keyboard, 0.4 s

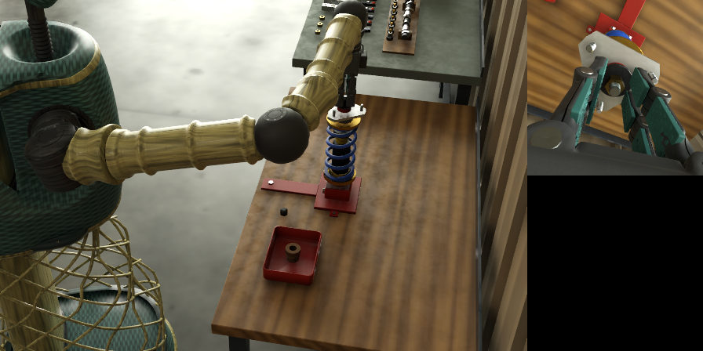R 210 1149 1763, 0 100 -1, 3 1 100, 29. Base. Camera 1490, 0 63 78, 100 0 0

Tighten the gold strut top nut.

> d1 q9
